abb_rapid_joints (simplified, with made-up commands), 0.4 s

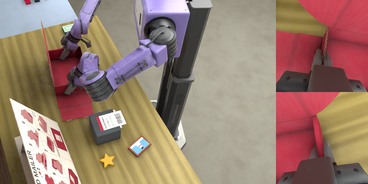R joints 46 45 98 110 -136 -75 88, 493 -121 806, 53 9 -85, 16 -99 0, 14. L joints 78 33 59 113 -127 -83 138, 461 115 805, 54 9 -83, 16 -99 1, 8. Torso joints 800. Base. Camera 328 1119 2044, -13 -61 -78, -99 12 7
T_ROB_R: MoveAbsJ [46.0,44.6,98.1,110.0,-136.2,-75.3,88.3], v10, fine, tool0;
T_ROB_R: g_MoveTo 13.9;
T_ROB_L: MoveAbsJ [78.4,33.1,59.4,112.6,-127.3,-83.4,137.5], v10, fine, tool0;
T_ROB_L: g_MoveTo 7.6;
Set_torso [800.3];
Set_base [0.0,0.0,0.0];

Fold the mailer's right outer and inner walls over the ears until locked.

T_ROB_R: MoveAbsJ [45.0,43.6,96.9,107.3,-139.8,-72.2,88.4], v30, fine, tool0;
T_ROB_R: g_MoveTo 12.6;
T_ROB_L: MoveAbsJ [77.4,32.4,58.8,111.0,-128.5,-82.6,137.7], v30, fine, tool0;
T_ROB_L: g_MoveTo 7.7;
Set_torso [798.8];
